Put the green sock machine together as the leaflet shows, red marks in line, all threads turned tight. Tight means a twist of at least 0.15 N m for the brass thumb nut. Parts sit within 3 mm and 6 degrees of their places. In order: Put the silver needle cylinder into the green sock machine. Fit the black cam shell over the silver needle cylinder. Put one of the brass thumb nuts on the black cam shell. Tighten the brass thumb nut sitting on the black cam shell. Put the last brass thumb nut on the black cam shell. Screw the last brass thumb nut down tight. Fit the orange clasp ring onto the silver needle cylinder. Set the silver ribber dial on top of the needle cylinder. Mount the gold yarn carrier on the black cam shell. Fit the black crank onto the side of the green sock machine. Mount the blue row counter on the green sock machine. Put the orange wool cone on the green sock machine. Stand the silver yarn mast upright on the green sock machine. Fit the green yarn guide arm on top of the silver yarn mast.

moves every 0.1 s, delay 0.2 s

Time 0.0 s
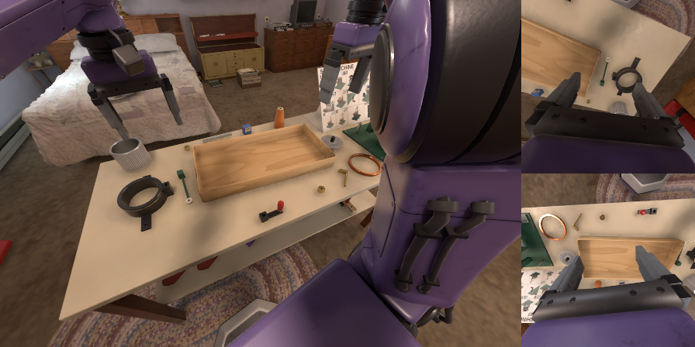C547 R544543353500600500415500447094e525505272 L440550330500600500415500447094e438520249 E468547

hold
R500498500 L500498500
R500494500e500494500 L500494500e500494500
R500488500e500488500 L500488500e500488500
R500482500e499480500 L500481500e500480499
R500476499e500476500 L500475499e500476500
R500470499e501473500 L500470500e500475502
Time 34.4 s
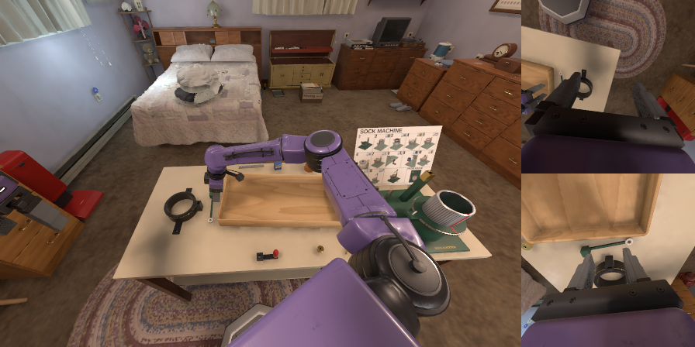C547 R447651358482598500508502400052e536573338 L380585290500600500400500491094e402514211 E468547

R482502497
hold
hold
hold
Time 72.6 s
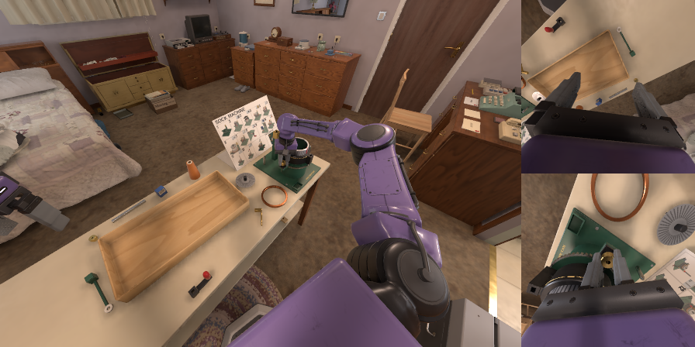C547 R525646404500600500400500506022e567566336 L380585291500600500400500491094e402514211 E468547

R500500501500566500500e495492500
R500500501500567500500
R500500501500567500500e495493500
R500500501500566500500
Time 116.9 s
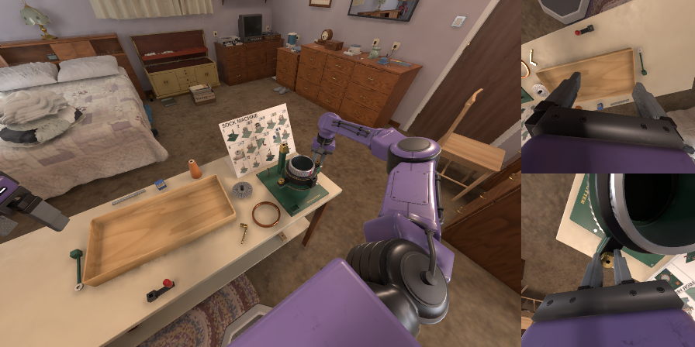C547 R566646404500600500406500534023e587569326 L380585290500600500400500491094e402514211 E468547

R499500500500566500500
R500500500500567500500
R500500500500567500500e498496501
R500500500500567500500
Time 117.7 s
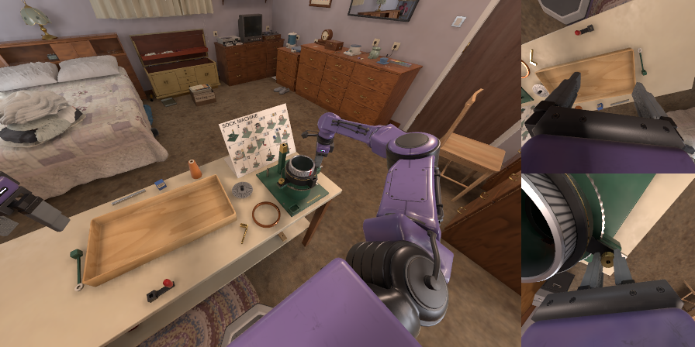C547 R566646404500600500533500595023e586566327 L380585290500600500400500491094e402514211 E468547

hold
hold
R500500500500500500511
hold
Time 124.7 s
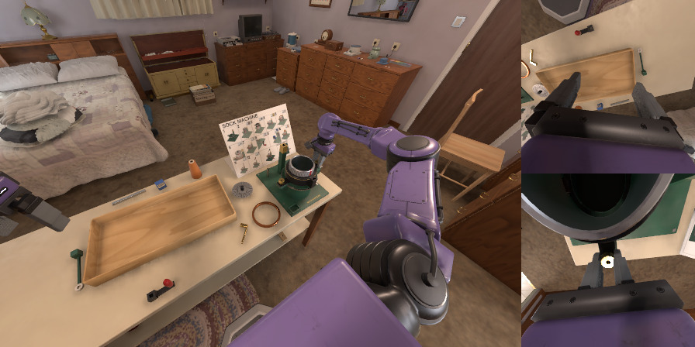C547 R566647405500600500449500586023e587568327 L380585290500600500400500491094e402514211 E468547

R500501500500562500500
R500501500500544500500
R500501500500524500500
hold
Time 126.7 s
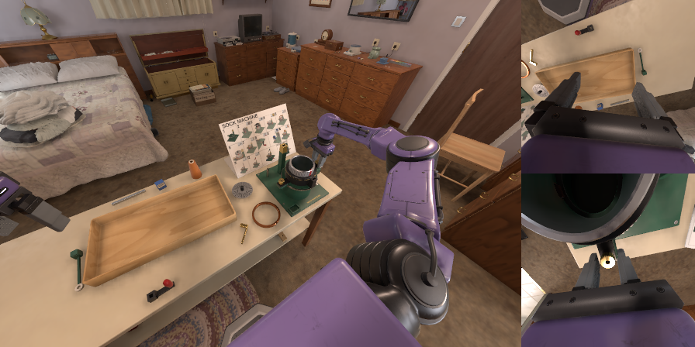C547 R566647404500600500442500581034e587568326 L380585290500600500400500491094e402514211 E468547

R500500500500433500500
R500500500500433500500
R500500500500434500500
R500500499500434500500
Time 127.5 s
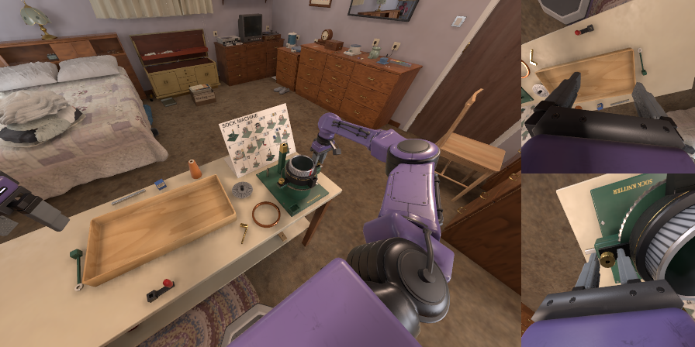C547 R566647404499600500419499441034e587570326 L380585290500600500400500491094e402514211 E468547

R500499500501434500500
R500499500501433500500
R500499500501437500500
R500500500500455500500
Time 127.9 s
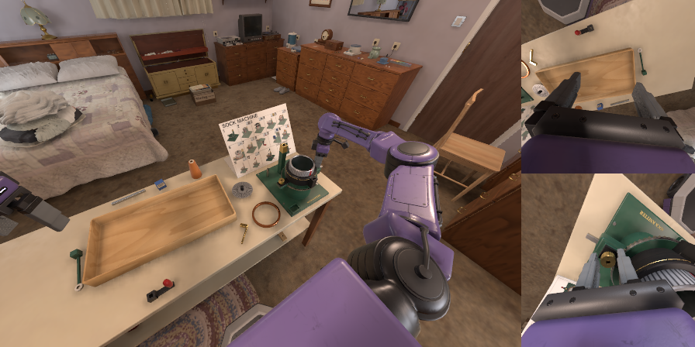C547 R566647404500600500484500401034e588572326 L380585290500600500400500491094e402514211 E468547

hold
hold
R500500500500499500466
hold
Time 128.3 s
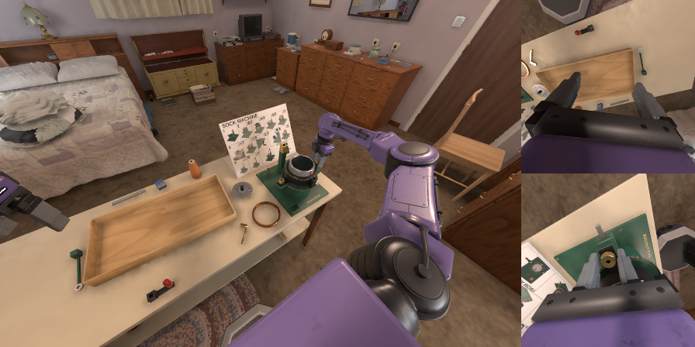C547 R566647404500600500532500405034e588572326 L380585290500600500400500491094e402514211 E468547

hold
hold
R499500500500504500500
R499500500500522500500
R499500500500542500500
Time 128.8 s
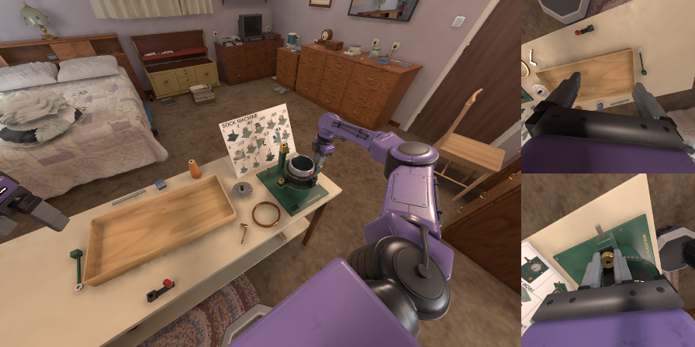C547 R566647404500600500533500405023e588572326 L380585290500600500400500491094e402514211 E468547

R499500500500558500500e501500500
R500500500500564500500
R500500500500566500500
R500500500500566500500
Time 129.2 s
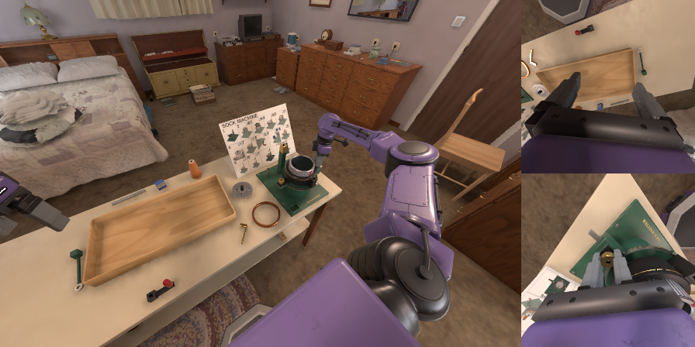C547 R566647404499600500485500401023e588572326 L380585290500600500400500491094e402514211 E468547

R499500500500566500500
R499500500500566500500
R499500500500566500500e499497501
R499500500500566500500
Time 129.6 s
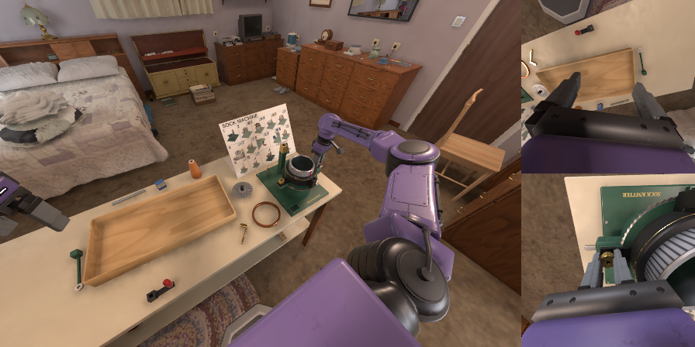C547 R566647404499600500420500440023e588571326 L380585290500600500400500491094e402514211 E468547

R499500500500566500500
R499500500500566500500e499498501
R499500500500566500500
R499500500500562500500
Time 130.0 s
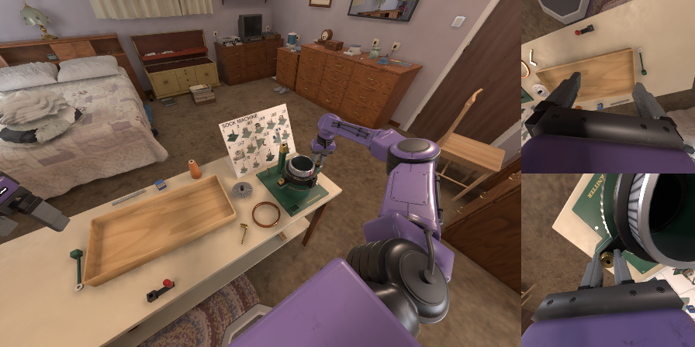C547 R566647404500600501401500514023e587570326 L380585290500600500400500491094e402514211 E468547

R499500500500544500500
R499500500500524500500
hold
hold
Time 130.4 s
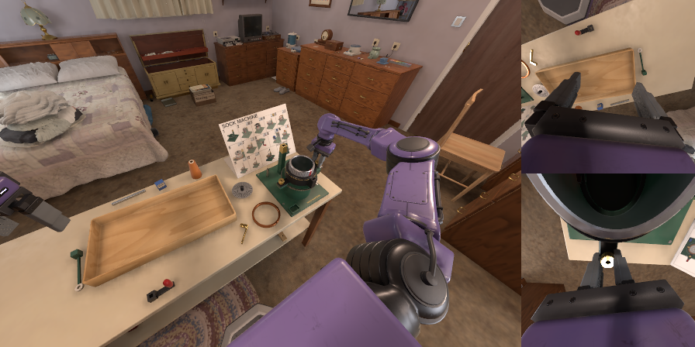C547 R566647404500600501429500570023e587569326 L380585290500600500400500491094e402514211 E468547

hold
R499500500500501500511
hold
R500500500
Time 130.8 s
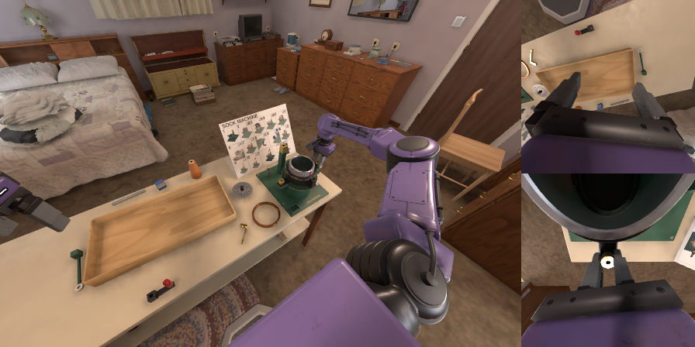C547 R566647404500600501432500573023e587569326 L380585290500600500400500491094e402514211 E468547

hold
R501500500
hold
hold
hold
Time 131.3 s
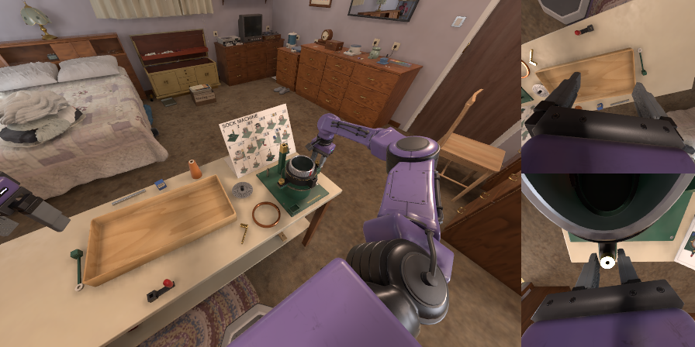C547 R566647404500600501432500574034e587569326 L380585290500600500400500491094e402514211 E468547

R500493500
R500485499
R498470497
R494459494500499501500
R487449485500496500500e516494488
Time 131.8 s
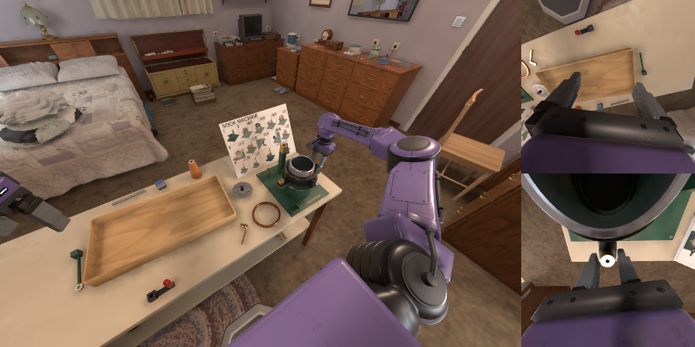C547 R566646404501600500432500573034e587568326 L380585290500600500400500491094e402514211 E468547

R478448474499493500500
R468456462500490500500
R461468454500489500496
R455482447499487500500
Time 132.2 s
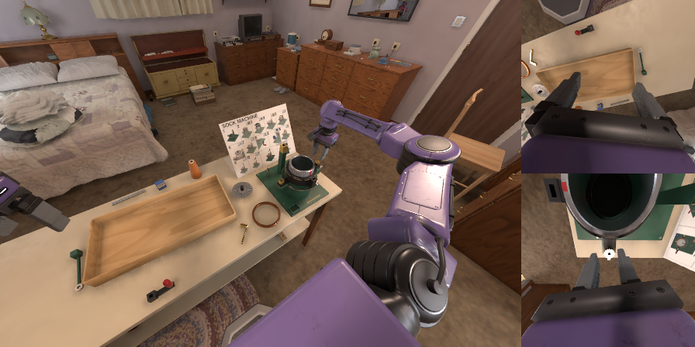C547 R563630400500600501430500571034e592566322 L380585290500600500400500491094e402514211 E468547

R452492444499486500500
R452503443499486500500
R454513445499487500500
R457528449499488500500
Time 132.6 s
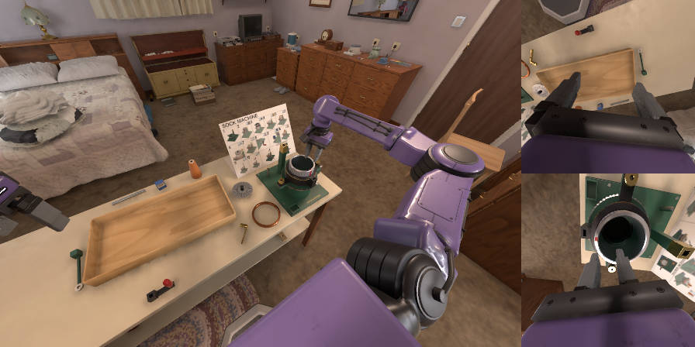C547 R548621384500600501420499560030e599567316 L380585290500600500400500491094e402514211 E468547

R461542454499489500500
R465554459499490500500
R469560463499491501500
R472564466499491501500
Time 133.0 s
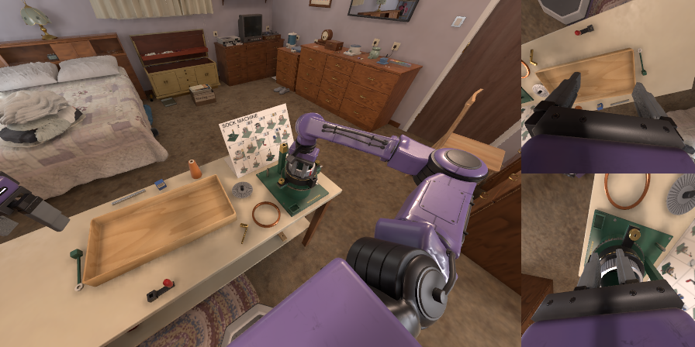C547 R534629367501600501412500548030e600569315 L380585290500600500400500491094e402514211 E468547

R475566469499492501500e481502518
R478562472500493501500e479503519
R481554476500494501500e476506519
R485540482
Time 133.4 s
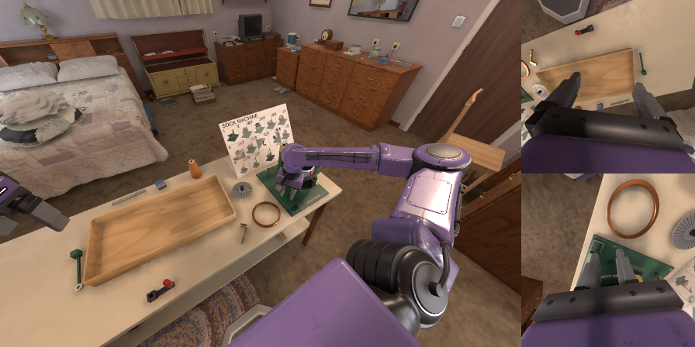C547 R524649355501600501408500539030e595568320 L380585290500600500400500491094e402514211 E468547

R490527488500497501500
R495514494
hold
hold
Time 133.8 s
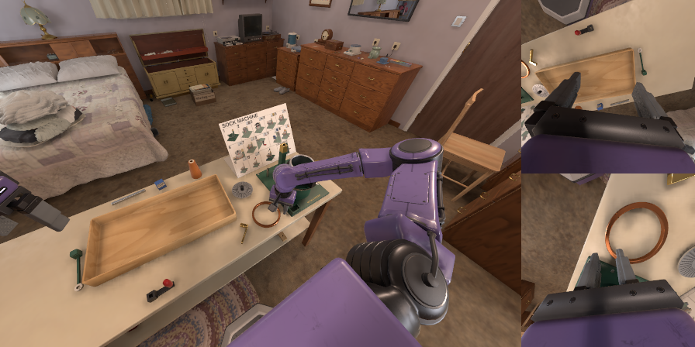C547 R518665348500600501406500534030e588569325 L380585290500600500400500491094e402514211 E468547

hold
hold
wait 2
R500507499
R500514499
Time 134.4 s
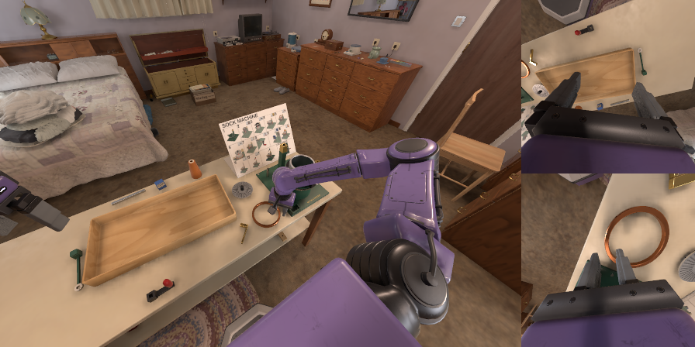C547 R518666347500600501406499533030e588570326 L380585290500600500400500491094e402514211 E468547

R500524498499500499500
R500529498
R500526499
R500518499
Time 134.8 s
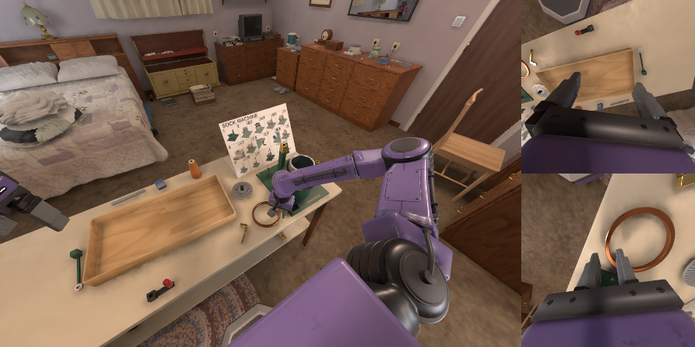C547 R518673347501600500406501533030e584571328 L380585290500600500400500491094e402514211 E468547

R500509500
hold
hold
hold
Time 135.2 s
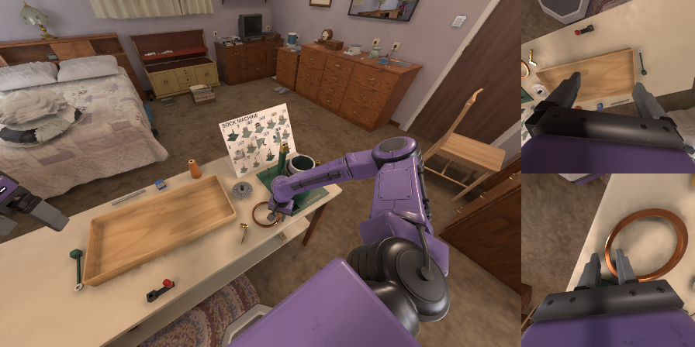C547 R518678347501600500406501533030e582572329 L380585290500600500400500491094e402514211 E468547

R500500500500500500470
hold
hold
hold
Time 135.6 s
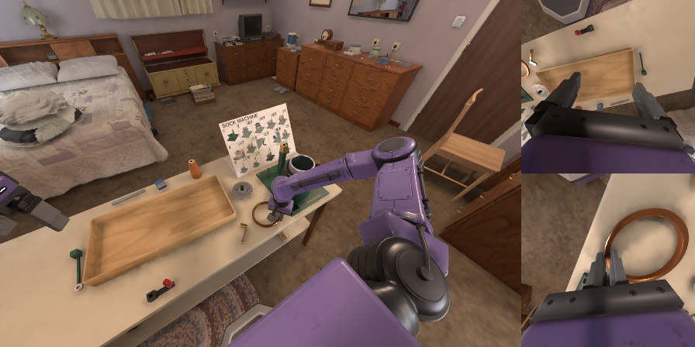C547 R518678347500600500406501533010e582572329 L380585290500600500400500491094e402514211 E468547

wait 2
R500493500
R500484500
R501467501e518496489
R502452502500499501500
R504439505500497501500
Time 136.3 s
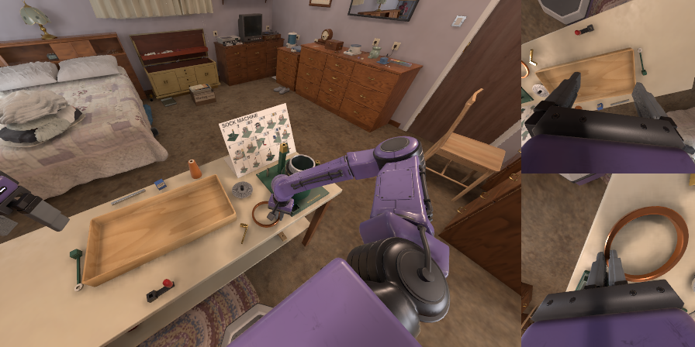C547 R518675347501600499406501533010e583571329 L380585290500600500400500491094e402514211 E468547

R505431507500496501500
R505428508500496500500
R506428509500495500500
R508431513500494500500
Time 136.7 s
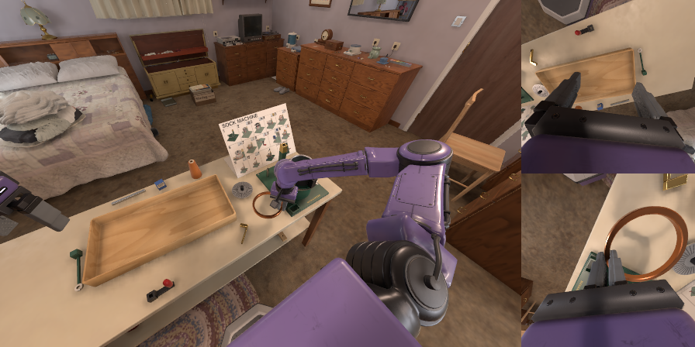C547 R519655349500600499405500530010e591569323 L380585290500600500400500491094e402514211 E468547

R512436517500491500500
R519443527500487500500
R527451536500482500500
R533460545501478500500
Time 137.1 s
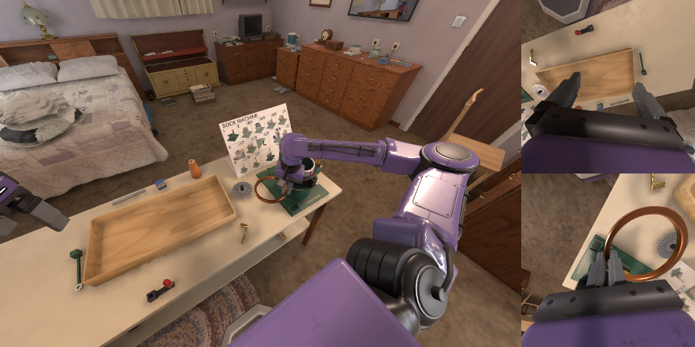C547 R524630354501600499402501520010e598567317 L380585290500600500400500491094e402514211 E468547

R537468550501475500500
R540477553501473500500
R541484555500472501500
R542493556500472501500
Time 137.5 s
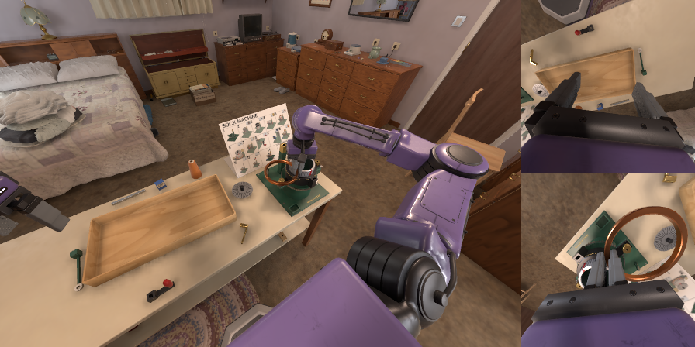C547 R535618370501600499400501492010e599566316 L380585290500600500400500491094e402514211 E468547

R541500555501472500500e490497509
R538507551501475500500
R532512543501478500500
R524513532501484500500
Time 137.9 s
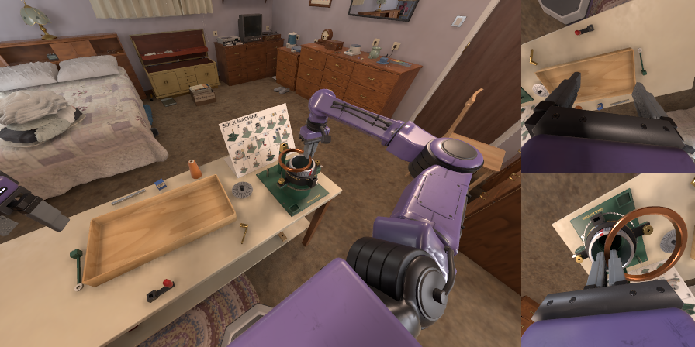C547 R549618388501600499408500460010e595564319 L380585290500600500400500491094e402514211 E468547

R515510521501489500500
R508505511
hold
hold
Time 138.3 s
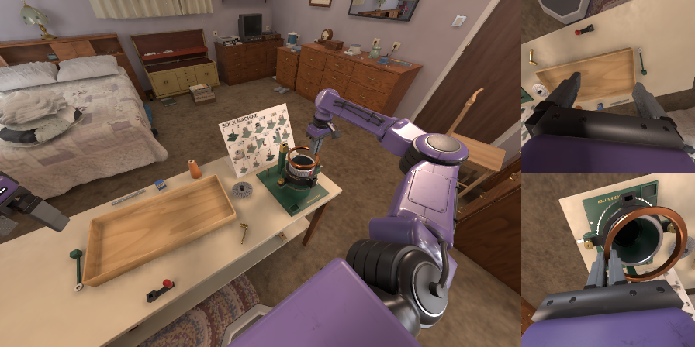C547 R555622397501600500415501447010e592564321 L380585290500600500400500491094e402514211 E468547

R500499499500500501500
hold
hold
hold
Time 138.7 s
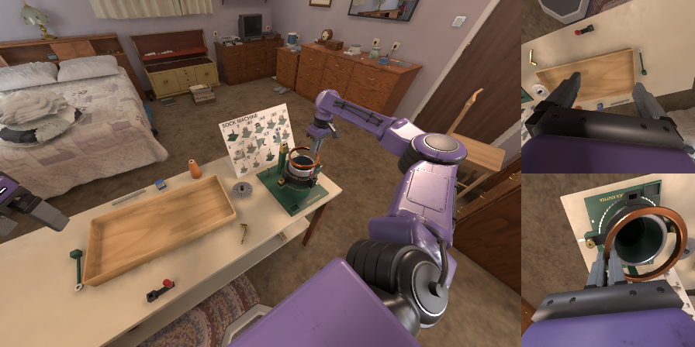C547 R556622398501600500416501446010e592564322 L380585290500600500400500491094e402514211 E468547

hold
hold
R499498499
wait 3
R499502499
R499507499500500500500
R499513499501500499500
R500515499501500498500
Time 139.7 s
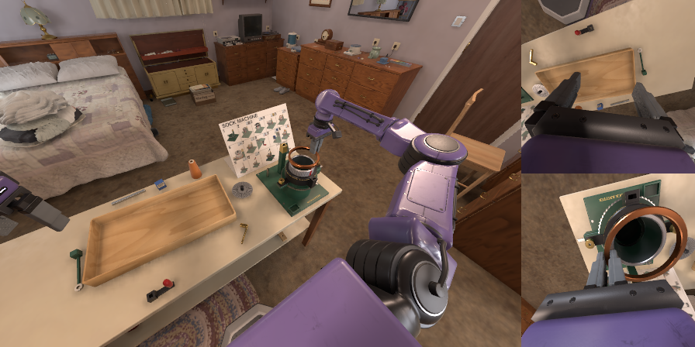C547 R556622398501600500416501446010e592564322 L380585290500600500400500491094e402514211 E468547

R500515498501500498500
R500513498501500498500
R499509499
R499505499501500499500
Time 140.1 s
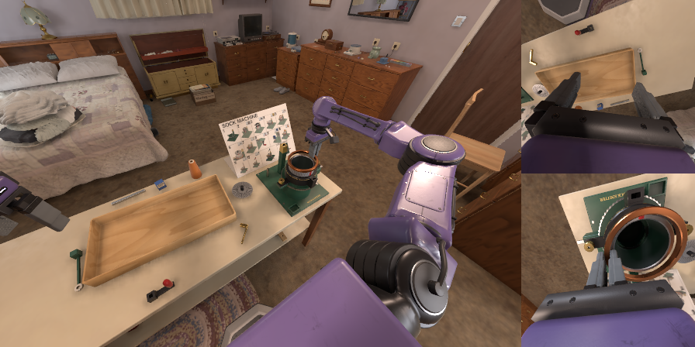C547 R556628397503600501416504446010e592565322 L380585290500600500400500491094e402514211 E468547

R500502500
hold
hold
hold
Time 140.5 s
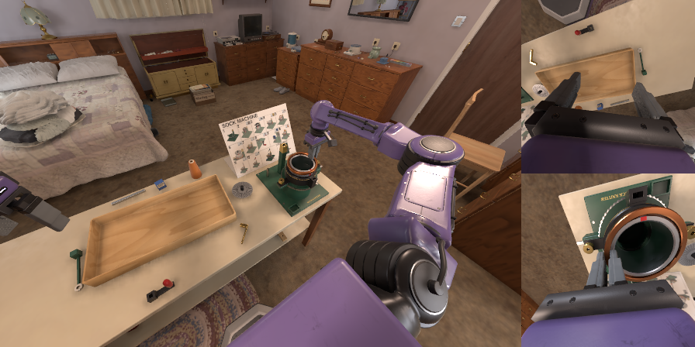C547 R556630397505600503416506446010e592565322 L380585290500600500400500491094e402514211 E468547

R499499499500500500510
R499499499500500500507
hold
hold
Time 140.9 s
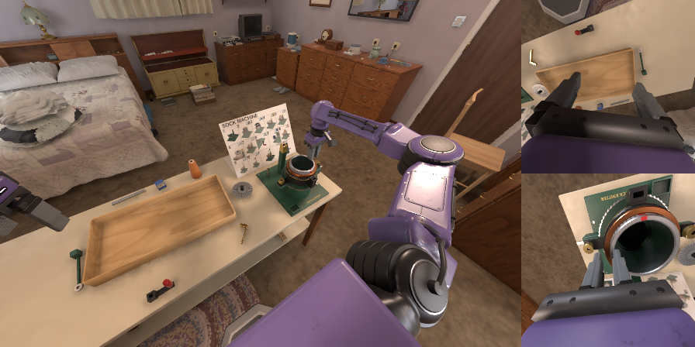C547 R556630397505600503416506446020e592565322 L380585290500600500400500491094e402514211 E468547

hold
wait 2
R500494499
R497487499
R487478498
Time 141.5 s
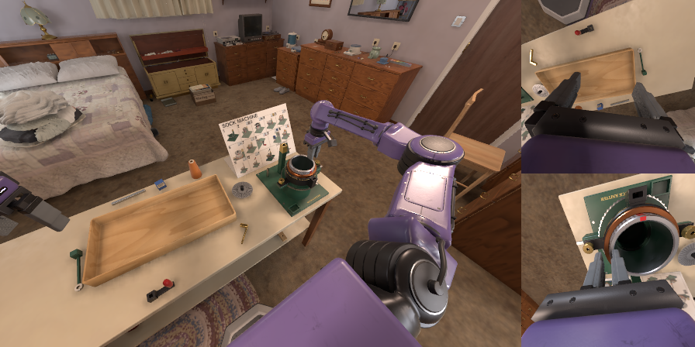C547 R556630397505600503416506446017e592565322 L380585290500600500400500491094e402514211 E468547

R473475497500499500500
R453478494500498501500e483489511
R437485493500497501523e475488515
R428495491499496501500e467489519
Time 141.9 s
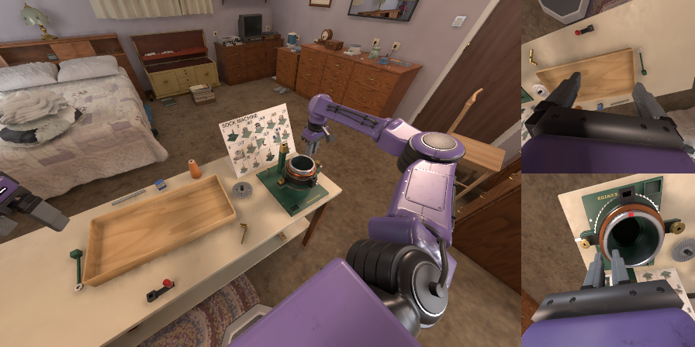C547 R550623397505600503416506446017e591564323 L380585290500600500400500491094e402514211 E468547

R426504491499496501500
R428516491499496502500
R431527492500497502500
R436538492500497502500
